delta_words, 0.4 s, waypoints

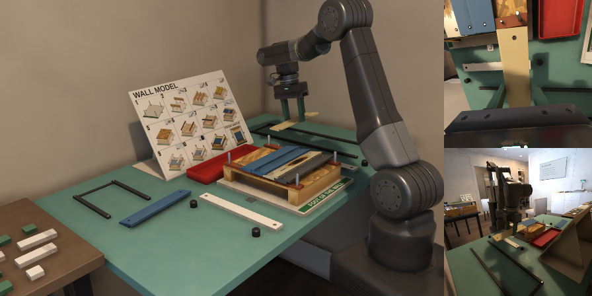R 229 423 1352, 13 98 -14, -71 19 68, 51. Base. Camera 534, -2 36 93, 100 5 0

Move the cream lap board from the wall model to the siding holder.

R right 56 down 62 away 80 tipaway 0 close 11 B500500500
